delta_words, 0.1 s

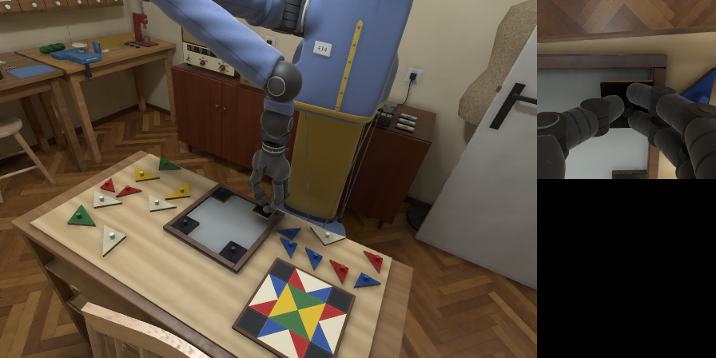R 49 585 658, -1 100 -1, 82 0 -58, 3, tips 0 -14 176, 15 9 177, -15 13 179. Base. Camera 663, 6 60 80, 100 -9 0

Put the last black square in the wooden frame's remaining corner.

R right 5 down 13 away 4 tipaway 0 close 3t500502499i500500500m500497499
